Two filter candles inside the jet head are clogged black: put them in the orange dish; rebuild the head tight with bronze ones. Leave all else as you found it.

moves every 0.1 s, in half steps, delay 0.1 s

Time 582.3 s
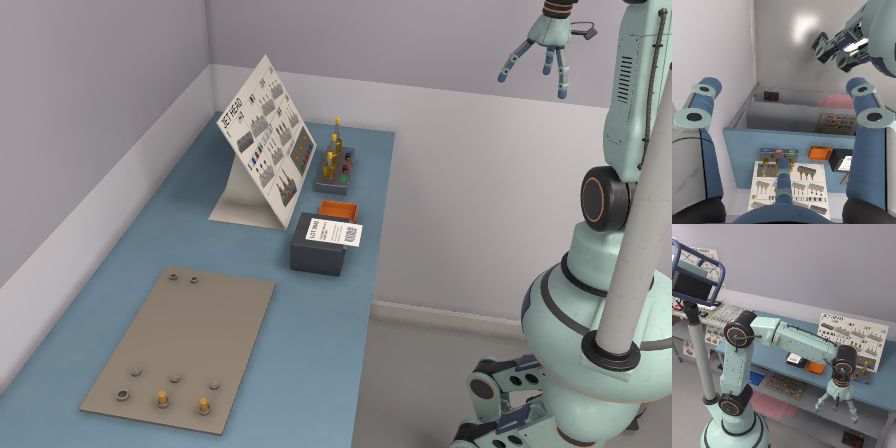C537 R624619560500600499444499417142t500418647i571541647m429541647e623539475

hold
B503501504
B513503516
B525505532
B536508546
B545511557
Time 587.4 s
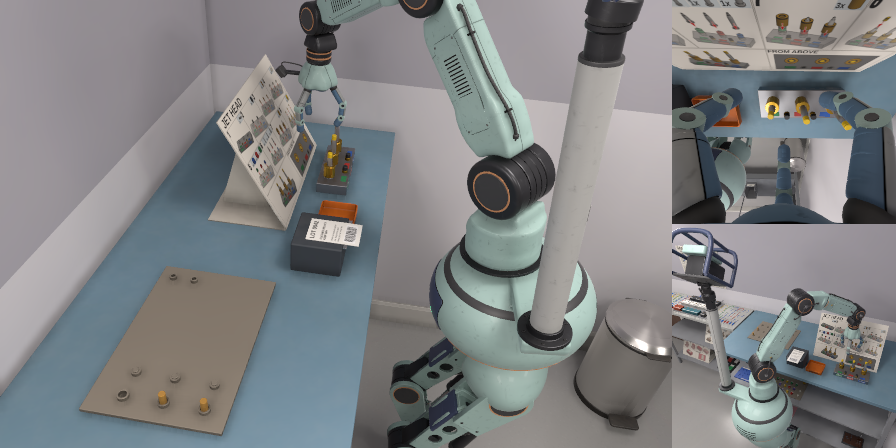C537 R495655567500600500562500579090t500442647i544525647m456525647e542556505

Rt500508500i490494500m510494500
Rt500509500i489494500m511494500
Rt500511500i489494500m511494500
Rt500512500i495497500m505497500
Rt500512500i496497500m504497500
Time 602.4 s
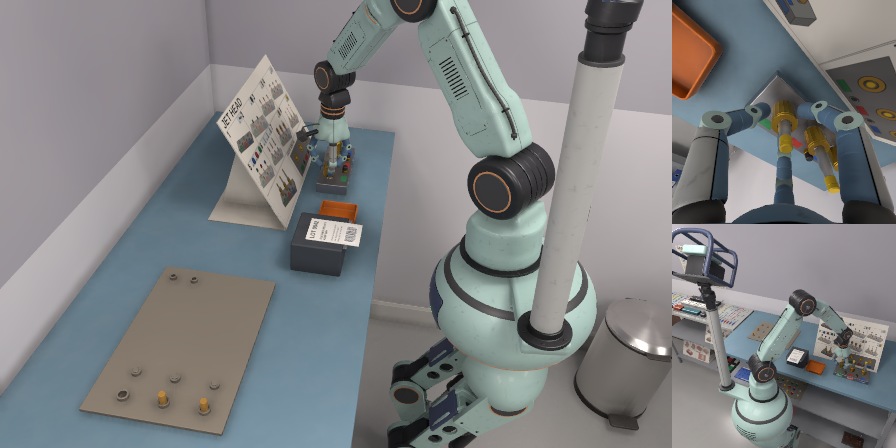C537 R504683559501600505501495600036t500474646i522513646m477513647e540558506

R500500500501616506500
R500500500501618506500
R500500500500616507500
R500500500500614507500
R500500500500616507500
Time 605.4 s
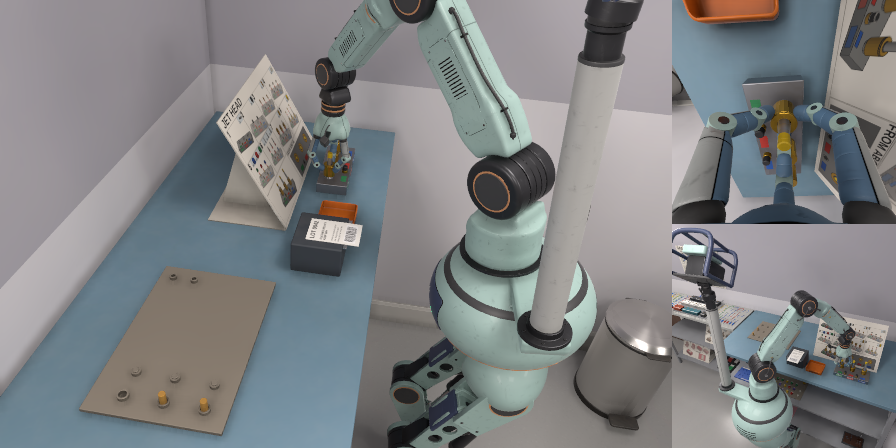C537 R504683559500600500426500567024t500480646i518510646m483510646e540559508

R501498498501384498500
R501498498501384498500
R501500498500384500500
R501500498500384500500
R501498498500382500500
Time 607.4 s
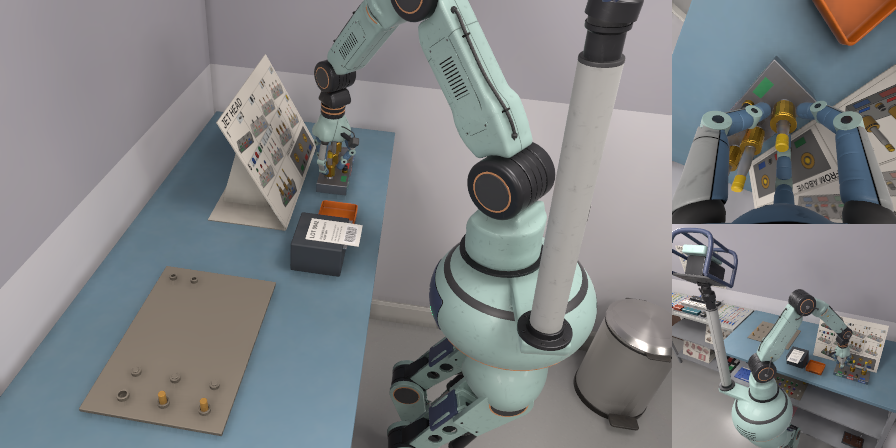C537 R504683559501600505400501502035t500474647i522513646m477513647e540558506

R500500500500616507500
R500500500500616507500
R500500500500616507500
R500500500500616507500
R500500500500616507500
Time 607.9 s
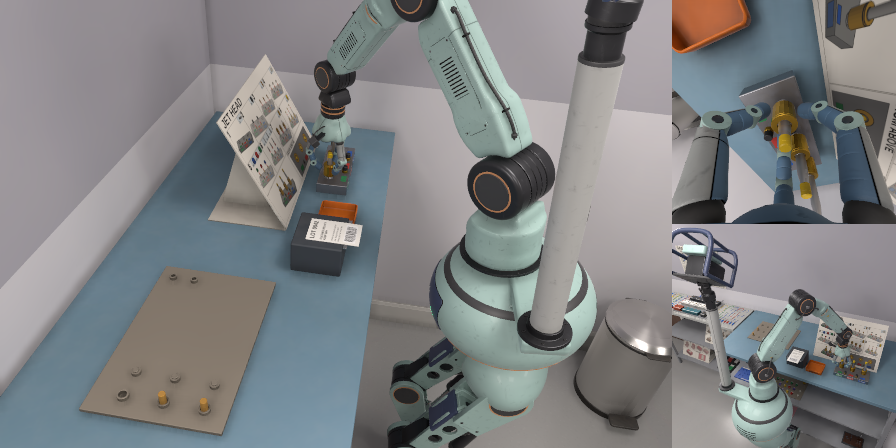C537 R504683559501600506458495591036t500474647i522513646m477513647e540558506

R500500500500618507500
R500500500500618507500
R500500500500616507500
R500500500500616507500
R500500500500614507500
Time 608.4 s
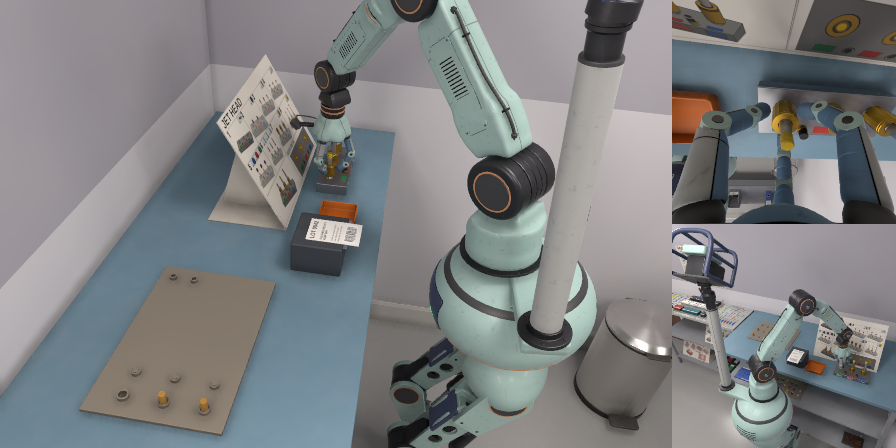C537 R504683559501600505563495578036t500474647i522513646m477513647e540558506

R500500500500616507500
R500500500501618506500
R500500500498616506500t500505500i497498500m505497500
R501500503494618506500
R501500503489610505500t500505500i497498500m505497500
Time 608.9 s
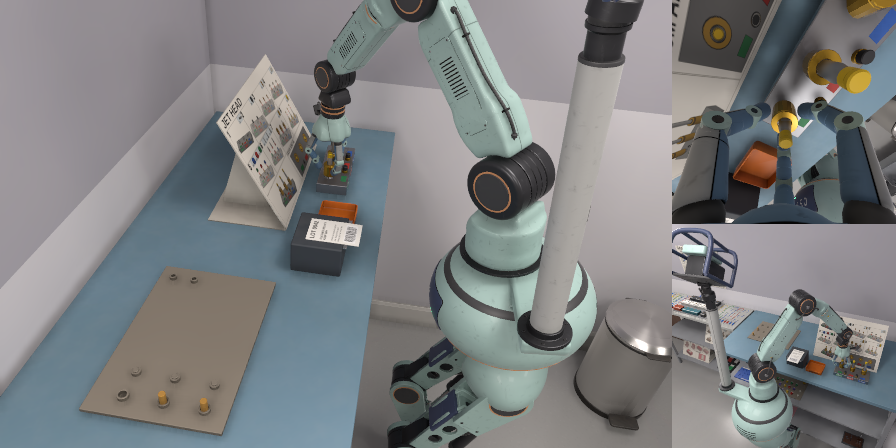C537 R504683559501600505598500479035t500475647i522513646m478513647e540558506

R500500500493568503500t500505500i496498500m505497500
R500500500t500500499i496498500m501499499
R500500500500502500500t500502499i500499500m503498499
Rt500507497i494496497m509495496
R500500500500492500500t500512496i489494494m514492493
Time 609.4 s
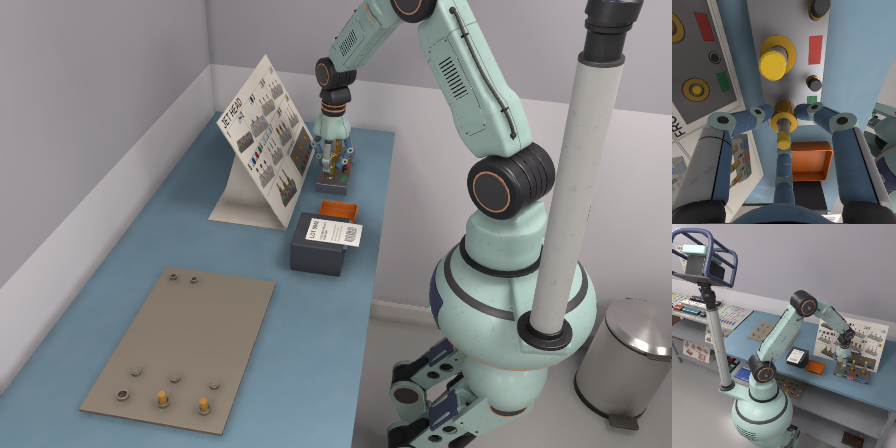C537 R504683559500600500574500432028t500477647i519511647m481511647e540559508

R500500500500450500500t500511496
R500500500500406500500i489493495m513492493
R500500500501388498500i489493494m514492493
R500498500501384498500t500512495i487492493m515491492
R500498500500382500500t500513494i485491492m517490491
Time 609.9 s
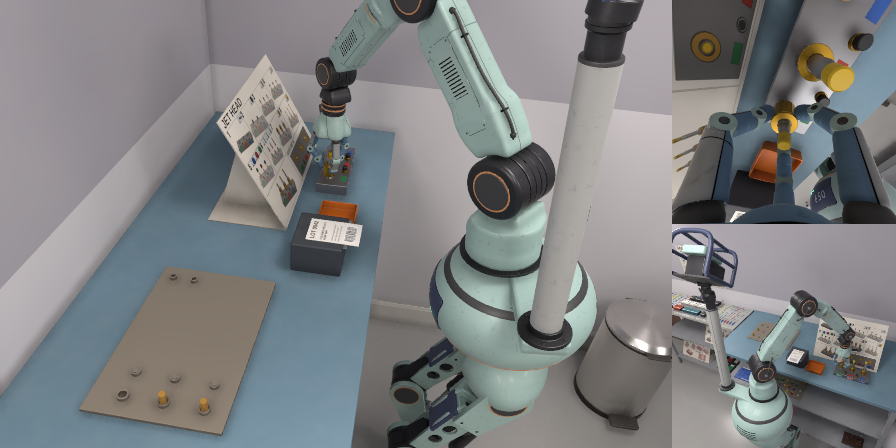C537 R504683559500600500599500485025t500479647i518511646m483510647e540559508

R502500501500382500500
R500500500501384498500i485490492
R500498500501384498500
R500498500500382500500
R500500500500382500500
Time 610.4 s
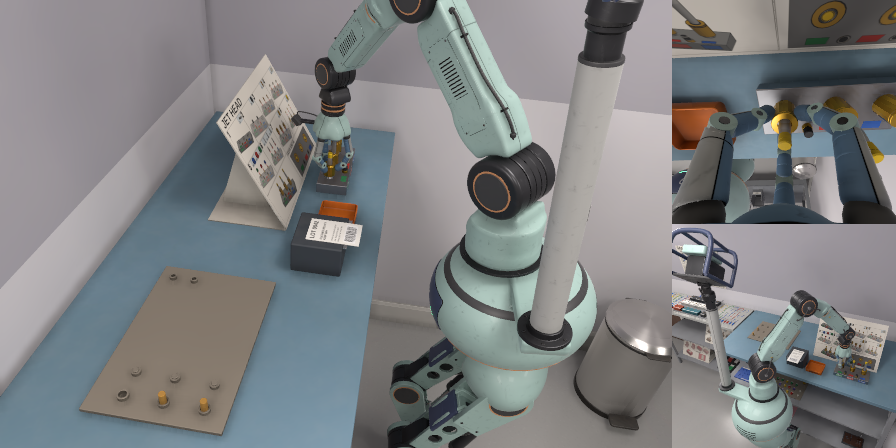C537 R504683559501600500557500582025t500480646i518511646m483511647e540559508

R500500500500384500500
R500498500500384500500
R500498500500384500500
R500500500503384499500
R498500499503382499500
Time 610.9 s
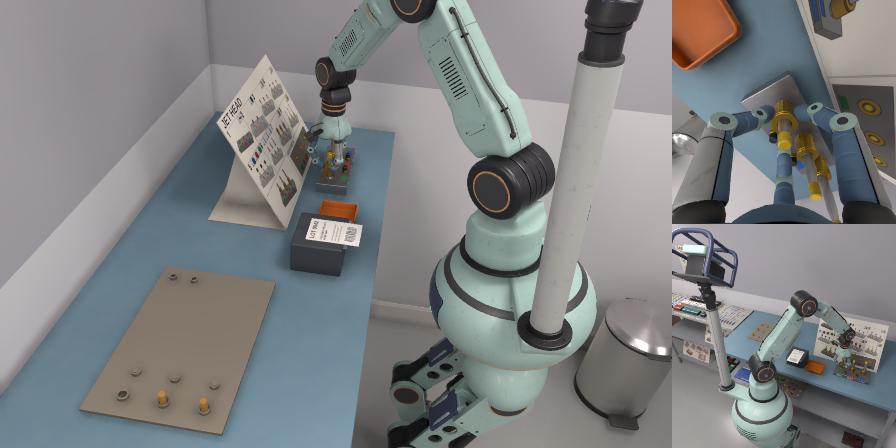C537 R505683559500600500452500588025t500480646i518511646m483511647e540559508

R498498499500382500500
R498498499498382499500
R500500500501384498500
R500500500503384499500
R499498497500382500500
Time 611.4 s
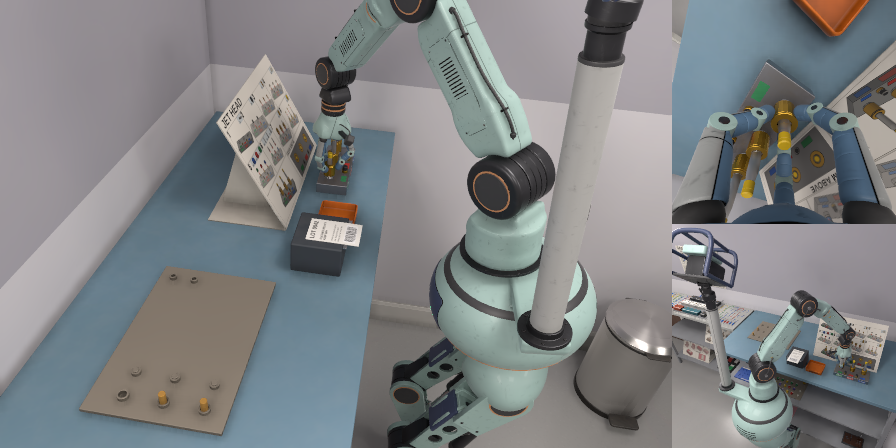C537 R505683559500600500400500495025t500480646i518511646m483510647e540559508

R499498497500384500500
R500500500501384498500
R501500498501384498500
R501498498500384500500t500510496i489493494m514492493
R500498500500382500500t500503499i496498499m505497498
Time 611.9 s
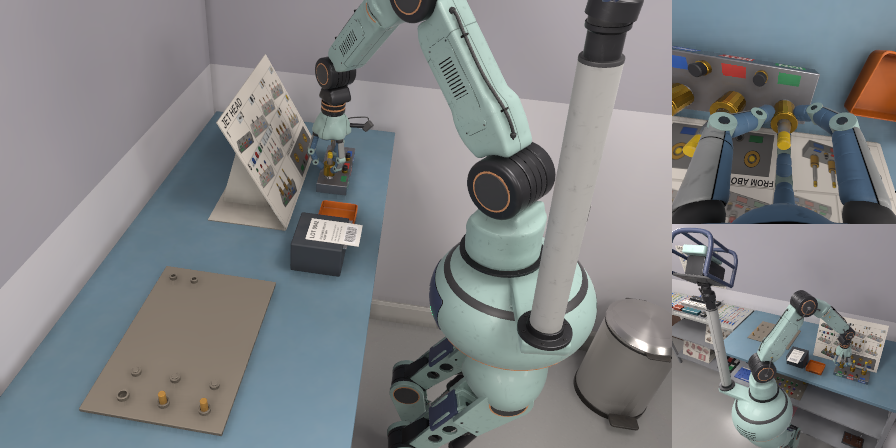C537 R504682559500600500460500408025t500480646i518510646m482510647e540559508

R501500498503398499500t500499500i501501500m499501500
R501500498507482500500t500497500i503501500m497502500
R499500497510572499500t500496500i504502500m496503500
R498500499508610503500
R500500500503614507500i501501500m498501500
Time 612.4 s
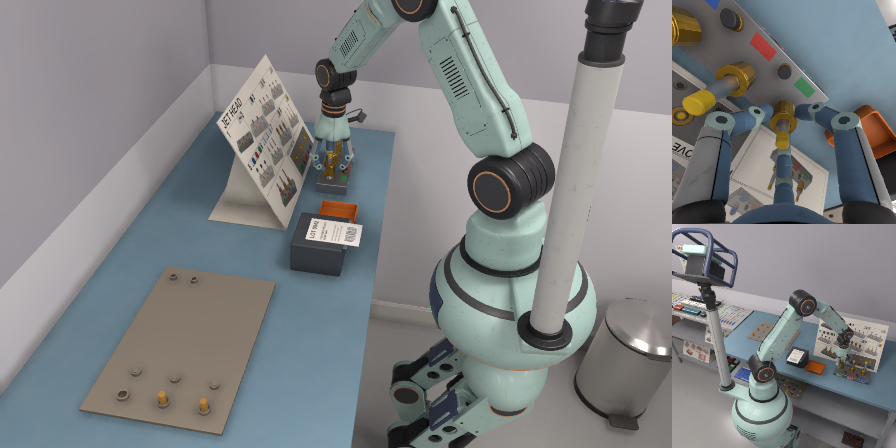C537 R505682559501600504497504400031t500476647i520512646m480512647e540558506

R500500500500616507500m498501500
R500500500500618507500i501500500
R500500500500616507500t500499500
R500498500500616507500
R500500500500618507500
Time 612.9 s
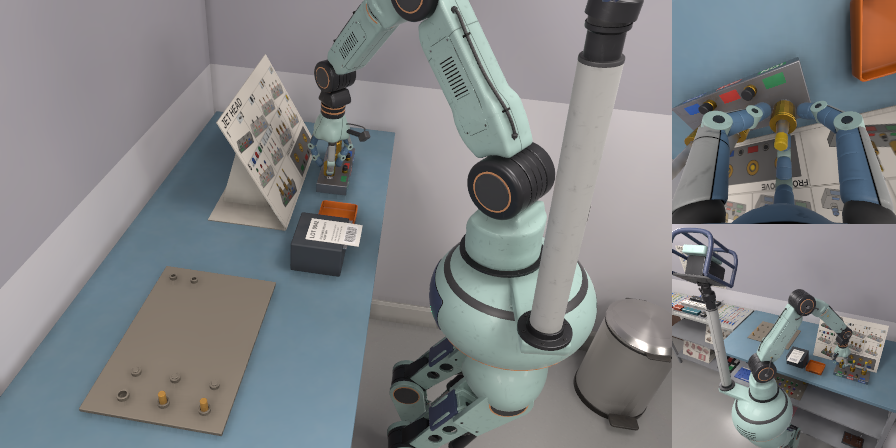C537 R504682559501600506409503458036t500474647i522513646m477513647e540558506

R500500500500616507500
R500500500500616507500
R499500502500616507500
R500500500500616507500
R500500500500614507500
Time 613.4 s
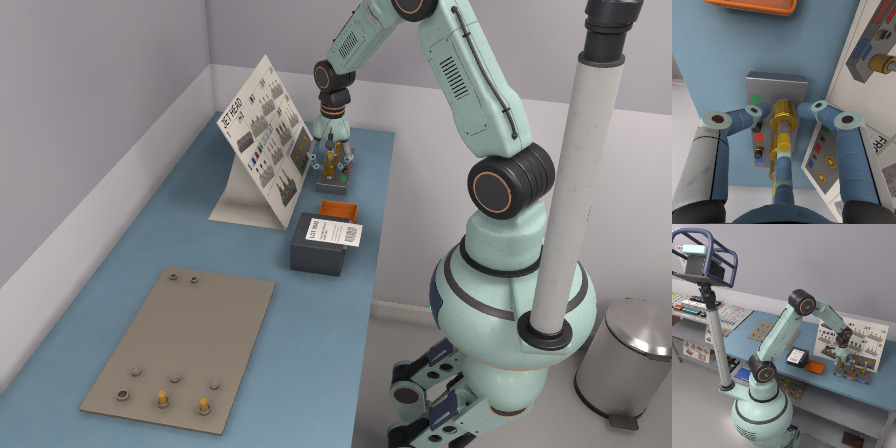C537 R504682559501600506423497564037t500473647i523513646m477514647e540558506

R500500500500616507500
R500500500500616507500
R500500500500614507500
R500500500500616507500
R500500500500616507500
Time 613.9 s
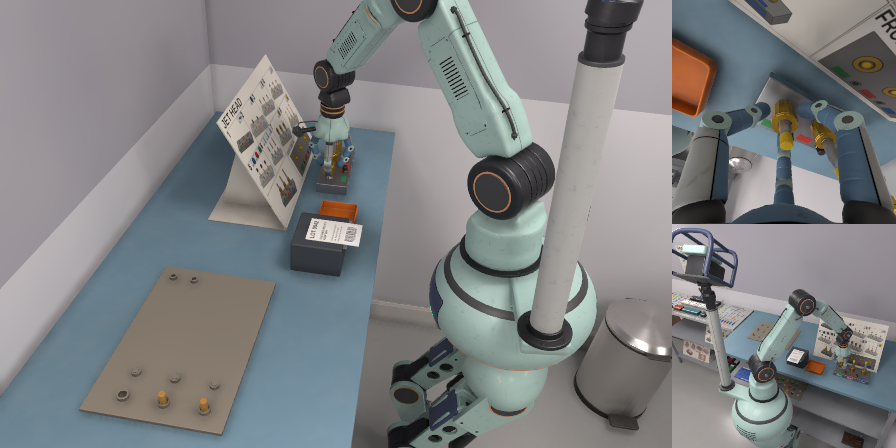C537 R504682559501600505522495597037t500473647i523513646m477514647e540558506

R500500500502618508500
R502500501502616508500
R500500500500616507500
R500500500498616506500
R500500500498616506500t500505500i496498501m506497500
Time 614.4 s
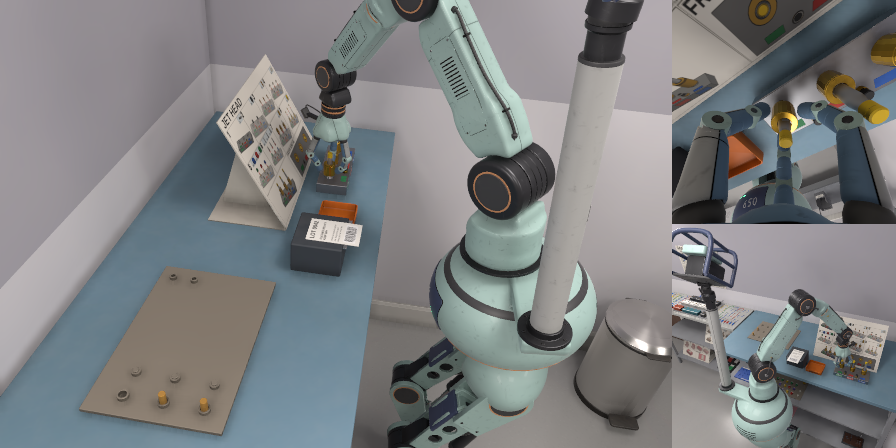C537 R505682559500600505594498533037t500473647i523513646m477514647e540558506

R500500500495616504500
R501500503489608505500t500505500i496498500m506497499
R501500503492568504500t500506500i495497500m506496500
R500500500497522501500t500501499i494497499m501499499
Rt500503499i496498499m504496498
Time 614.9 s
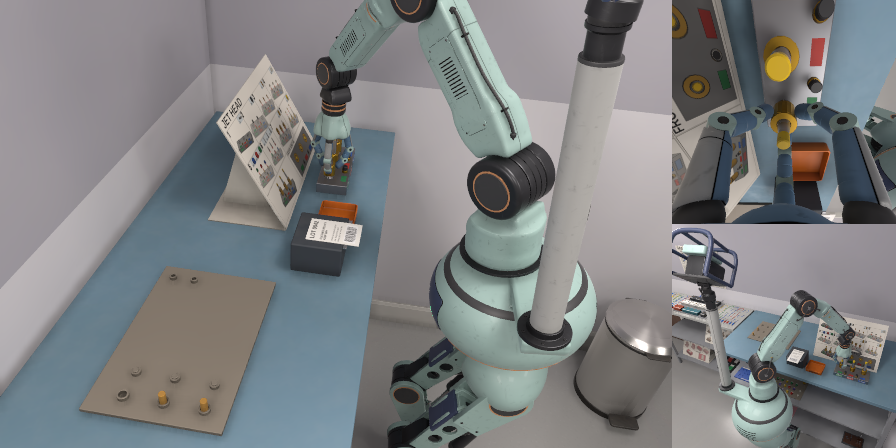C537 R504682559499600500575501433028t500478647i519511647m482512647e540559508

Rt500508496i490495495m510493494
R500500500500492500500t500511495i487494493m513491493
R500500500500450500500
R500500500500408500500t500511496i487493494
R498498499500390500500i489492494
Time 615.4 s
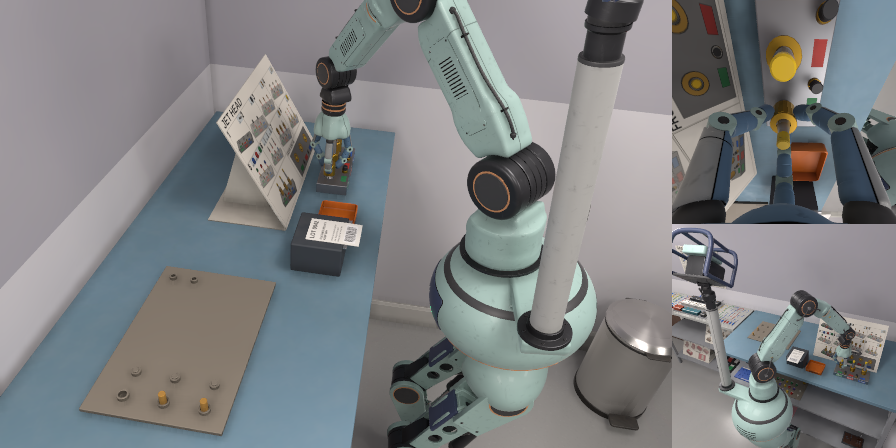C537 R505682559500600500584500445025t500479646i517511647m482510647e540559508

R498498499503386499500t500512495i488491493m515492492
R500498500503384499500t500513494i486490491m517491491
R501498498500386500500i485489491m518491491
R500498500500386500500
R500498500500386500500
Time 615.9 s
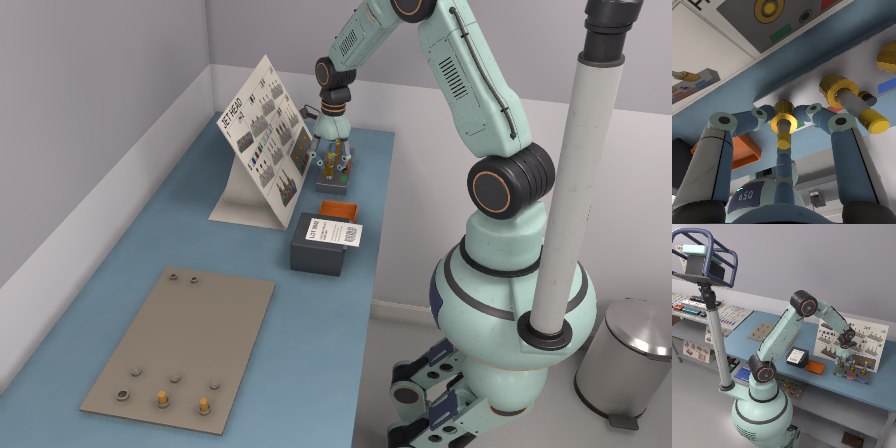C537 R504682559500600500588500548025t500480646i517511646m483511646e540559508

R501498498501386498500
R500498500501386498500
R500498500500386500500
R500498500500384500500
R500498500500384500500
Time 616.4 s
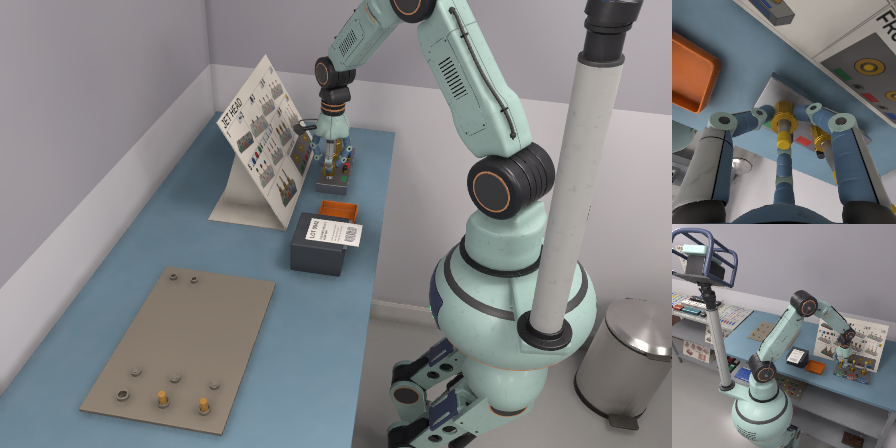C537 R504682559500600500498500600025t500480646i517511646m483511647e540559508

R500498500500386500500
R500498500502386501500
R501498498503386499500
R500496500501386498500
R500496500501384498500
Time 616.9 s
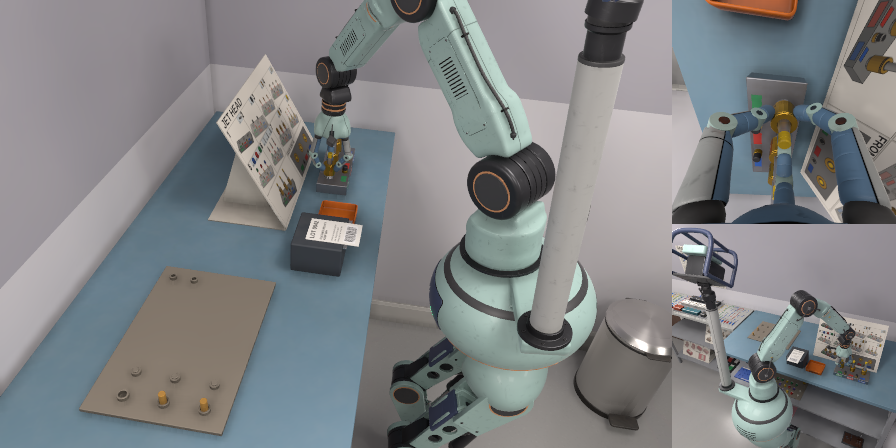C537 R504682559500600500410500544025t500480646i517511646m483511647e540559508

R500496500500384500500
R500496500500386500500
R500496500501386498500
R500494500501386498500
R500494500500384500500
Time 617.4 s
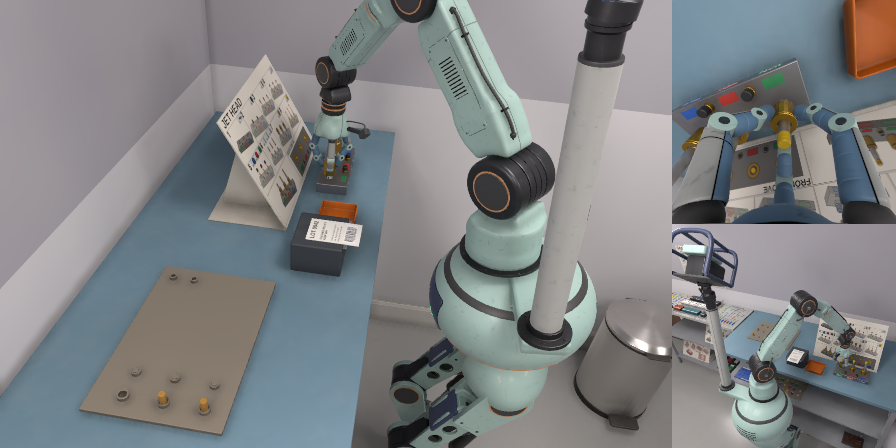C537 R504682559500600500420500441025t500480646i517511646m483511647e540559508

R501498498500386500500
R501500498502386501500
R500498500502394501500
R500498500501436498500
R500500500501478498500
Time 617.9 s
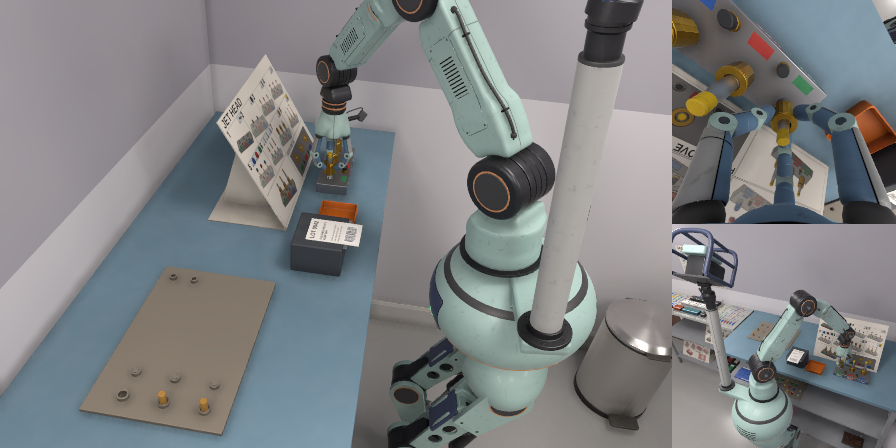C537 R504681559499600500505500400025t500480646i518510646m483511647e540559507

R500500500500496500500t500511496i487491493m515492493
Rt500509497i490492495m513494494
hold
R500496500t500509496
R500476500i489493494m512493494
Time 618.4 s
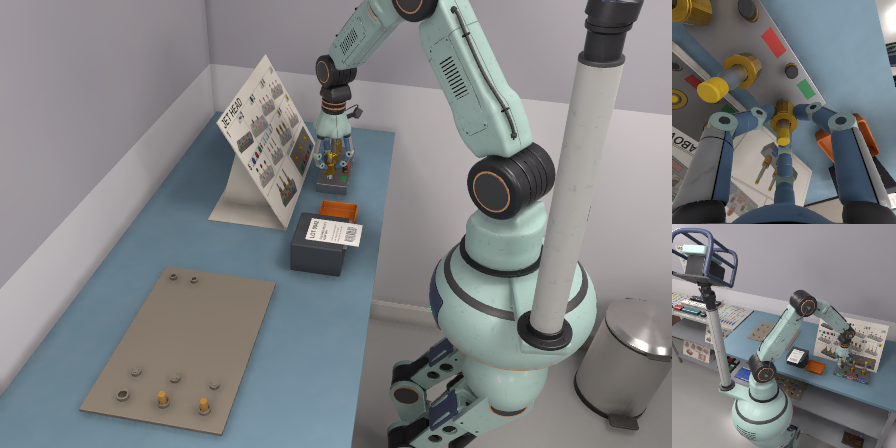C537 R505681559500600500524500403025t500479647i518510647m483511647e540559507

R500454500
R500438500
R500434500t500511495i486492493m513492493
R503448499500502500500t500512494i485492492m515491492
R507466500500506500500t500513494i483491491m516490491
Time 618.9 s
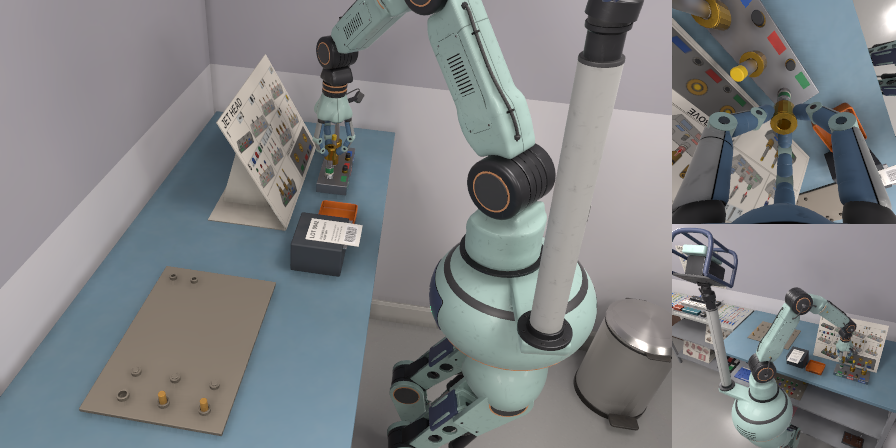C537 R504669559500600500524500403025t500479647i518510646m483511646e544553502

R528486502498526499500
R549504502498546499500m517490491
R559522501500554500500
R557530502500552500500
R545528501500542500500
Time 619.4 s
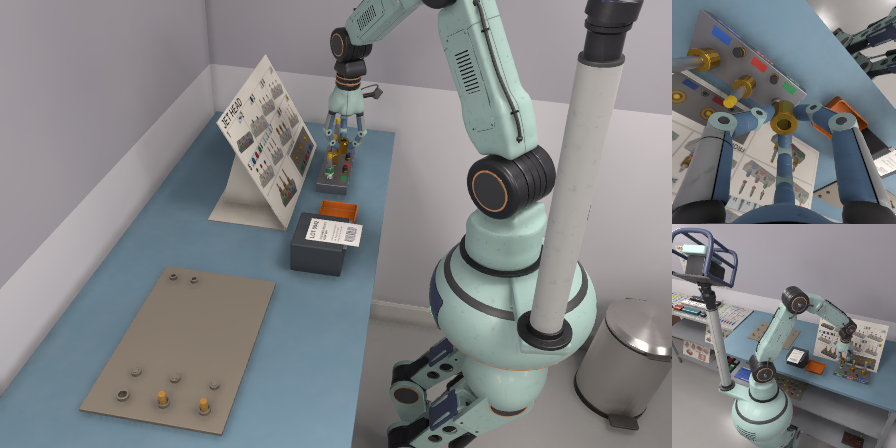C537 R514667559500600500494500400025t500480646i518510646m483511646e549550500

R535526502500532500500
R544540503500540500500
R557558502500552500500
R554570502500548500500
R540572500500536500500
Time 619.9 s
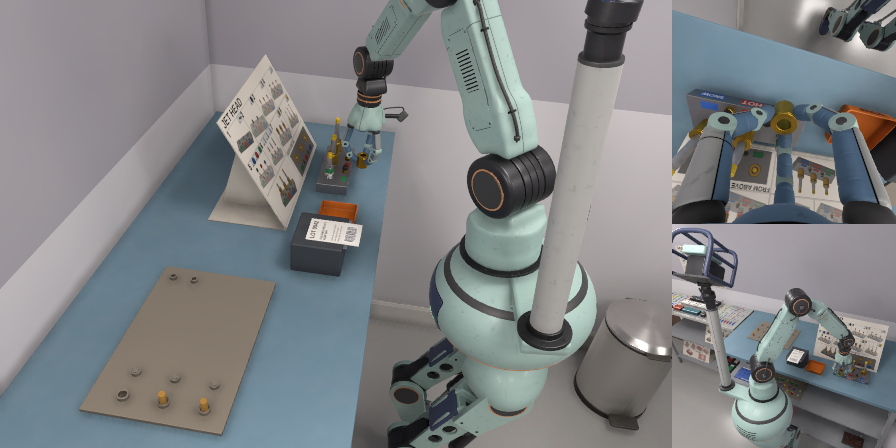C537 R527678560499600500453500412025t500480646i518510646m483511646e551552505

R522558500501522498500
R508538498
R501524498
R500516500500500500500
R500508500
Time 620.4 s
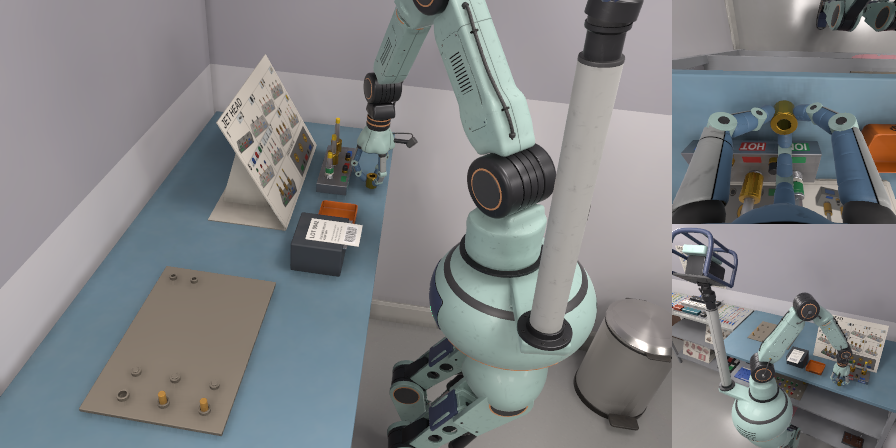C537 R533692559500600500438500422025t500480646i518510646m483511646e549557513

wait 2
Rt500507497i492495496m509495496
Rt500501500i499500500m501500500
Rt500498500i502501500m498501500
Rt500496500i503502500m497502500
Rt500492500i507504500m492504500
Rt500491500i507504500m492504500
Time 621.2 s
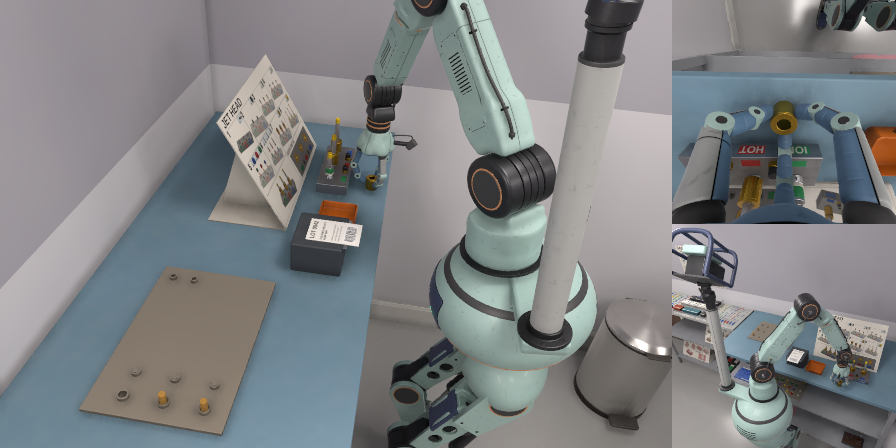C537 R533693559500600500438500422031t500476646i520512646m481513647e549558513

Rt500495500i505503500m494502500
Ri502501500
hold
hold
R500480500
R500456500t500504500i497498500m504498500
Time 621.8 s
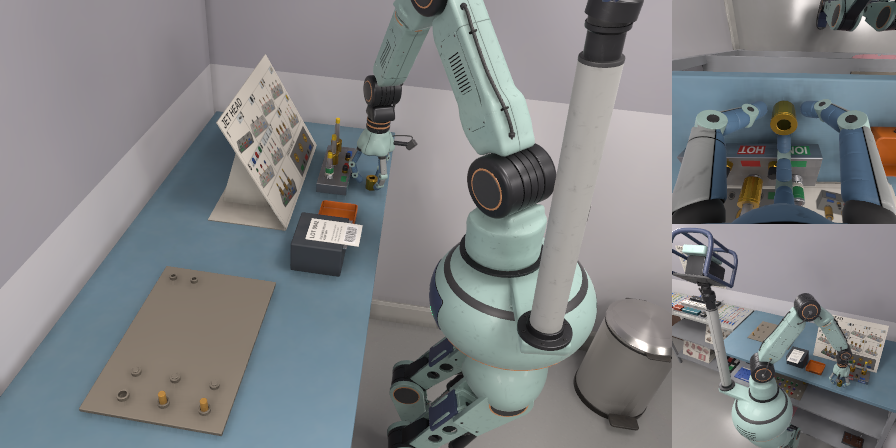C537 R533692559500600500438500422044t500470647i526515646m474515647e549558514

R500430500t500504499i496497499m505497498
R497414501t500504500i497498500m503498500
R484408499t500504499i495497498m506497498
R465414498t500499500i500501500m499501500
R439442498t500504499i494497498m506497498
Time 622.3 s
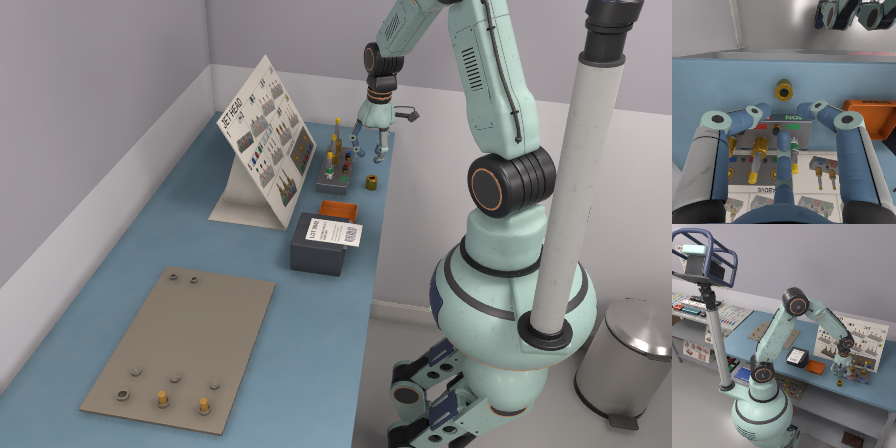C537 R530671559500600501438501422033t500475646i521512646m479512646e554549502

R417472498t500499501i501501501m498501501
R409500500
R412520499
R433522499i502501501
R455518499
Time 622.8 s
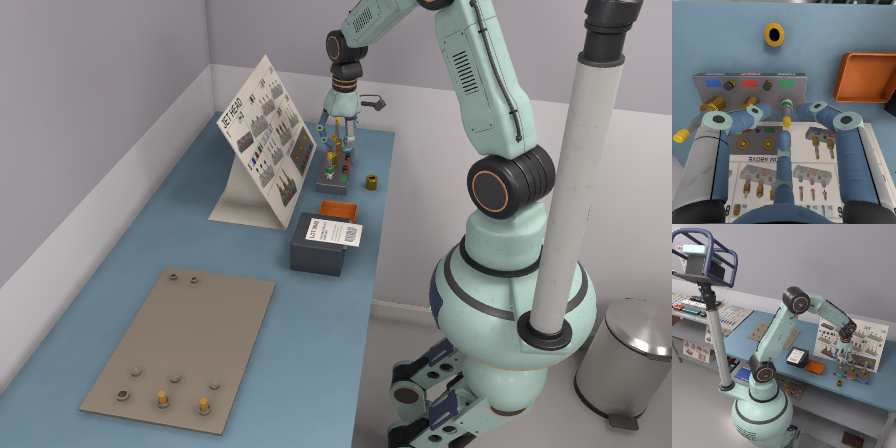C537 R509668559501600500438501422034t500474647i522513646m478513646e547551501

R479508498
R496502499
R500500500
hold
hold
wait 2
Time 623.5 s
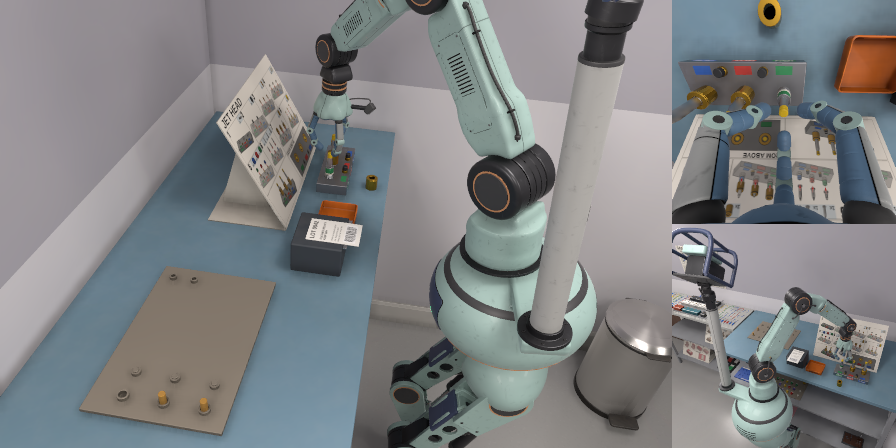C537 R504669559500600500438500422035t500474647i522513647m478513646e544554503

R500516500
R500534500
R499548502
R500552500
R500544500
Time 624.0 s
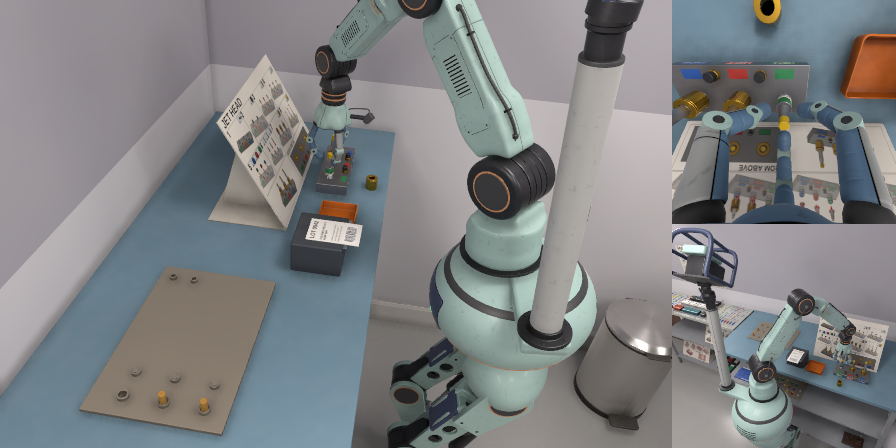C537 R504677559500600500438500422035t500474647i522513647m478513646e542556505

R500530500
R500518500
R501514498
R501510498
hold
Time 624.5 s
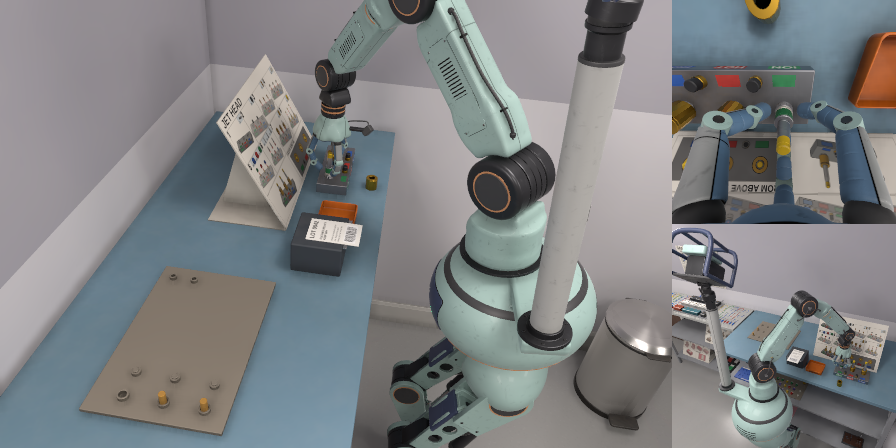C537 R505684559500600500438500422035t500474647i522513647m478513646e539560508

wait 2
Rt500505500i496497500m504498500
hold
Rt500505500i495497500m504498500
Rt500505500i495498500m504497500
Rt500505500i495498500m504497500
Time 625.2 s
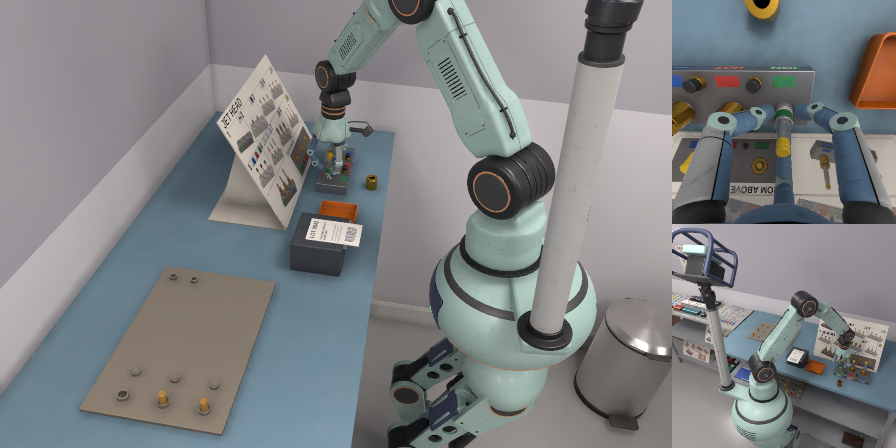C537 R505684559500600500438500422027t500479647i519510647m481511646e539560508

Rt500505500i495497500m504497500
Rt500501500i495497500m504498500
Rt500502499i497498499m502499499
Rt500506497i494496496m506496496
Rt500509495i490494493m510494494
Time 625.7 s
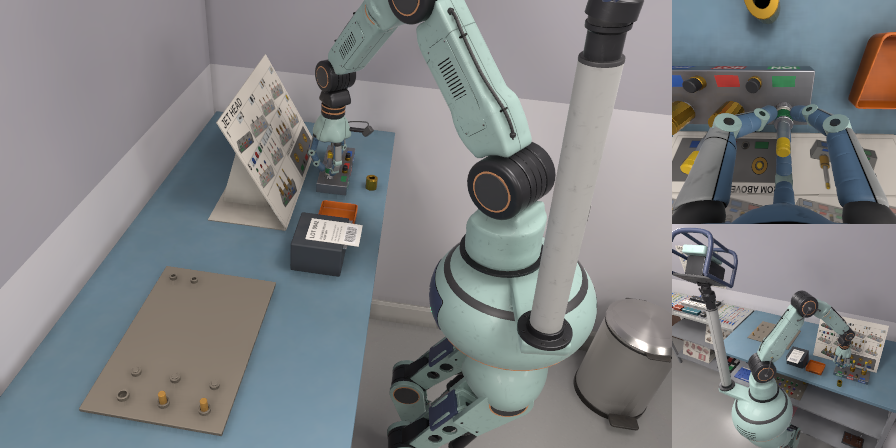C537 R505684559500600500438500422019t500482647i515509648m484509647e539560508

Rt500510495i489494493m511494494
Rt500509496
Ri490495495
Rm511493495
hold
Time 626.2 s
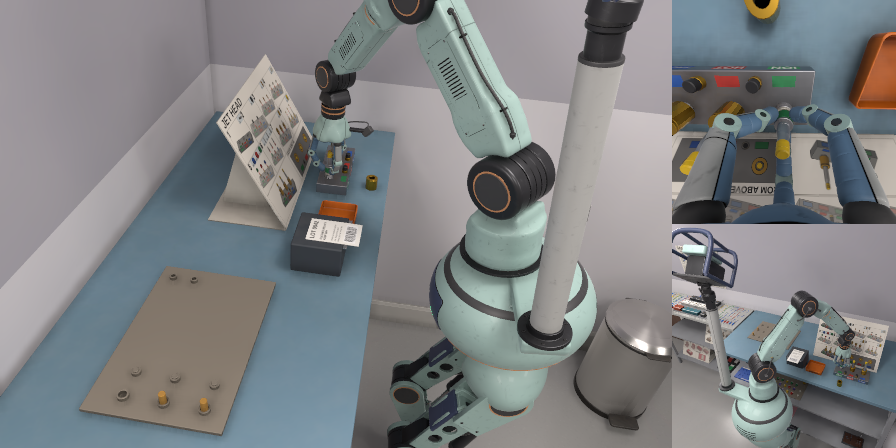C537 R505684559500600500438500422017t500484646i514508646m485509646e539560508

R500494500
R500484500
R500478500
R500480500
R500484500
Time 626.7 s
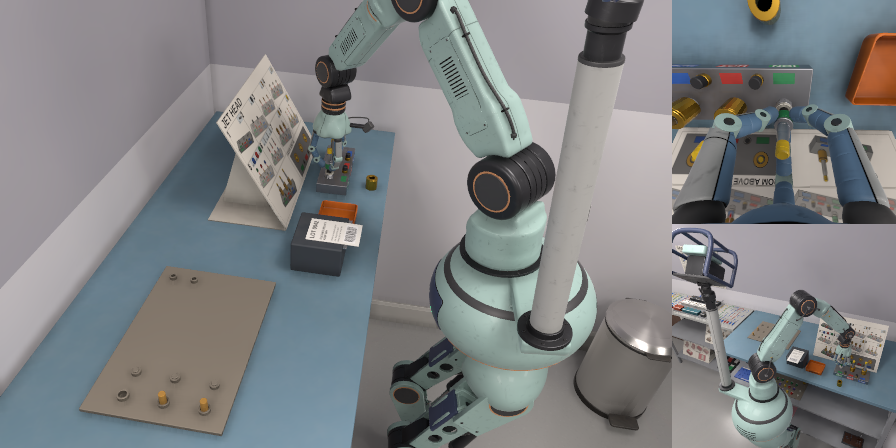C537 R505681559500600500438500422017t500484646i514508646m485509646e540559507

hold
hold
hold
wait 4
R518500488
R539498473t500508497i490496496m511493494
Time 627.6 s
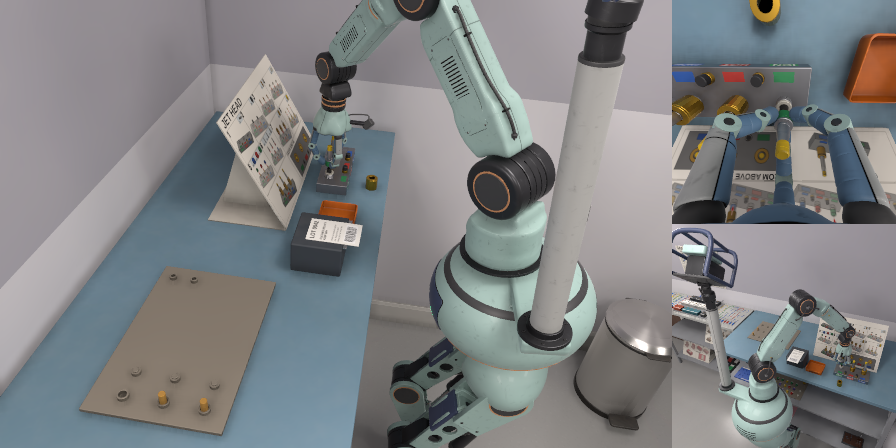C537 R505679559500600500438500422017t500484646i514508646m485509646e541558506

R559498458
R574502446
R580516445
R575532449
R557550461
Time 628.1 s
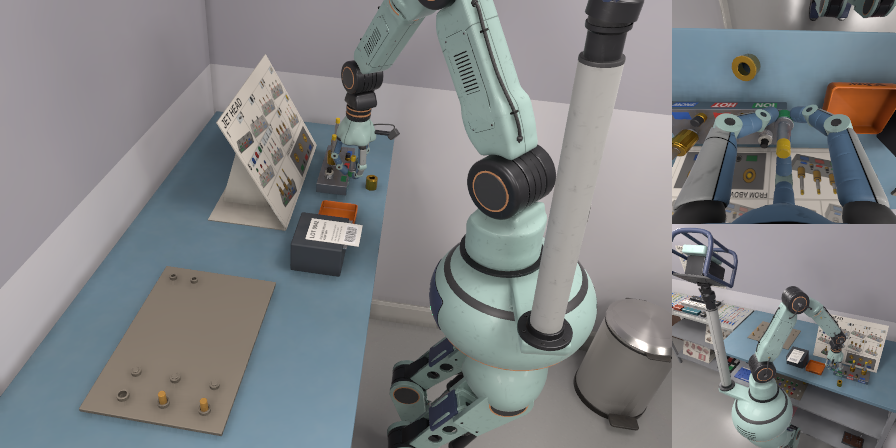C537 R521681547500600501438500422017t500484646i514509646m485509646e548550500

R534560474
R518552488
R507536497
R501524498
R498516499
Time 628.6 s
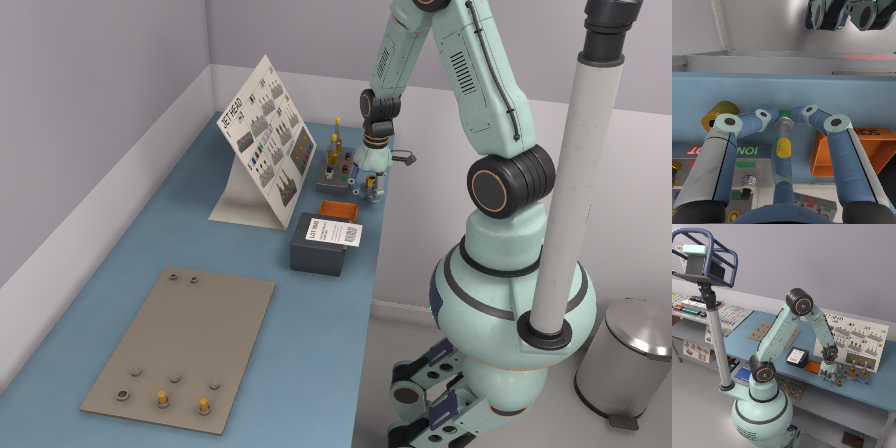C537 R530693541500600500438500422017t500484646i514509647m485509646e546554505

R500508500
hold
hold
hold
Rt500504498i495497497m506497497
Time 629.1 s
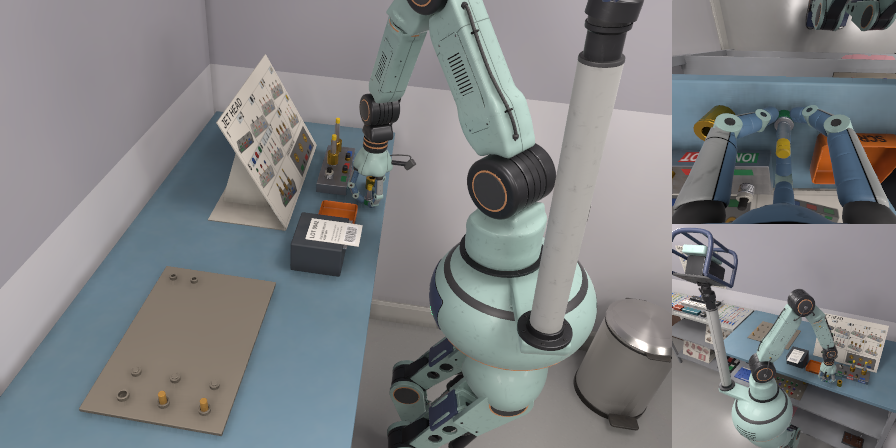C537 R530696541500600500438500422017t500484646i513509646m484508646e545555506

Rt500501500i500499500m501500500
Rt500498500i502501500m498501500
Rt500496500i504502500m497502500
Rt500490500i508505500m493504500
Rt500490500i509505500m492505500
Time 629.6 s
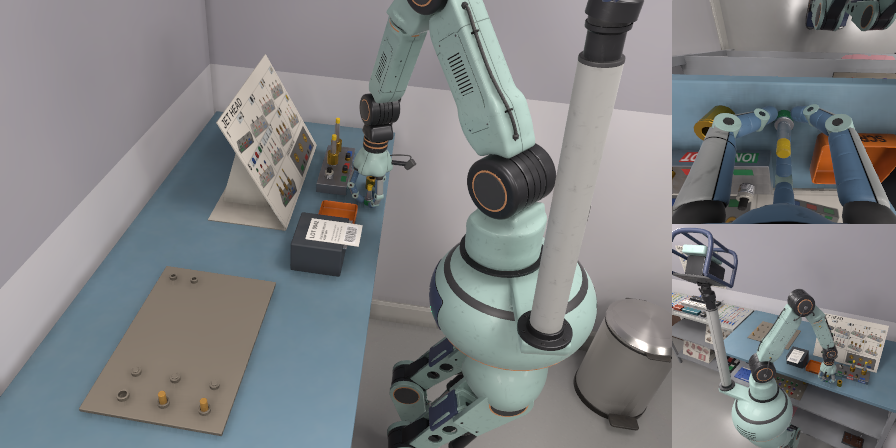C537 R530696541500600500438500422021t500482647i515509646m483510647e545555506

Rt500490500i509505500m492505500
Rt500494500i507503500m494504500
Rt500499500
Rt500502500i499499500m501499500
Rt500506498i493496498m508496498
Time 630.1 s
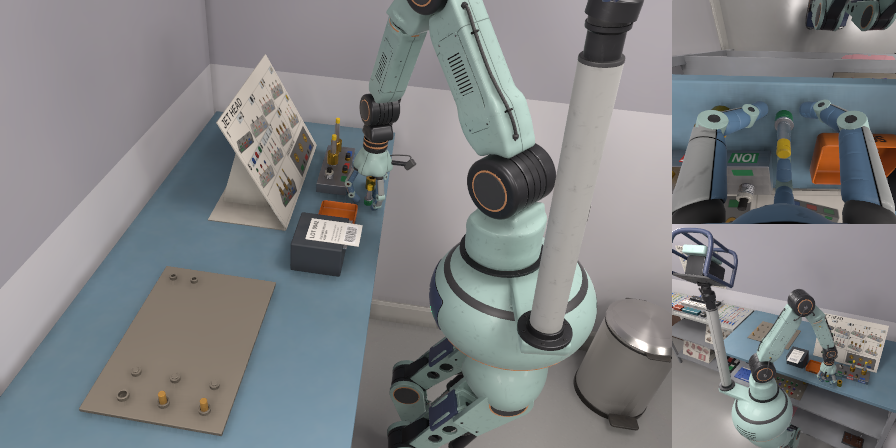C537 R530696541500600500438500422043t500471646i525515646m474515646e545555506

Rt500509497i488493496m512493496
Rt500508497i489494496m511494496
R500488500t500496502i504502502m497502502
R500468500t500495503i507504504m494503504
R500450500m494503503
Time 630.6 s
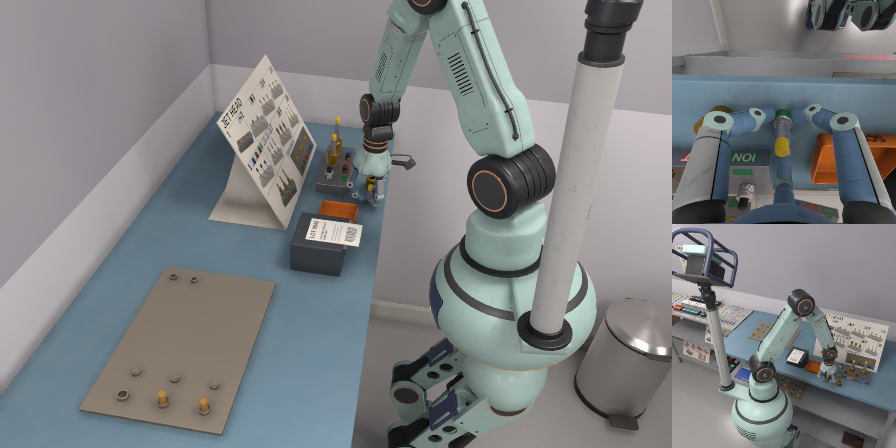C537 R530695541500600500438500422022t500479644i516509643m484510643e546554506

R500438500
R500444500t500503500i498499500m502499500
R500458500t500504498i495497498m505497498
R487468508t500505500i496498500m504498500
R470470521t500503499i497498499m503499499
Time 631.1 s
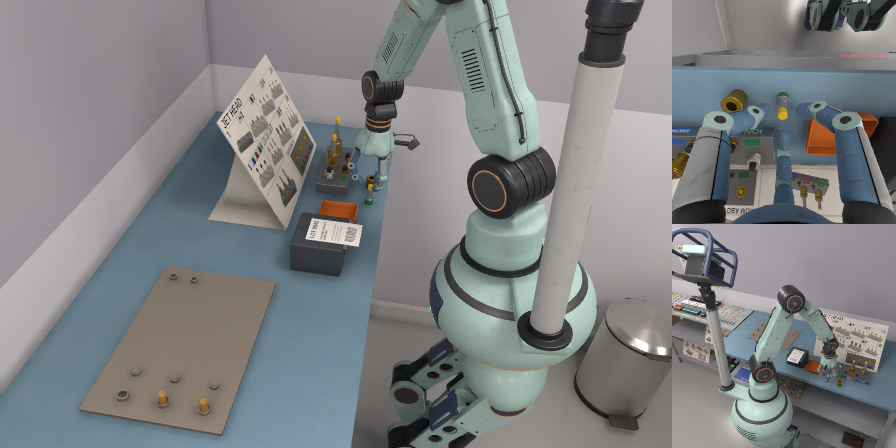C537 R530682541500600500438500422033t500476647i522512647m479512646e552547496

R451478534t500505499i494497498m505497498
R432486548t500501500i499499500m501499500
R423496554t500503499i496498498m504497498
R423504554t500499501i501500501m499501501
R436506546t500503499i496498499m504498499
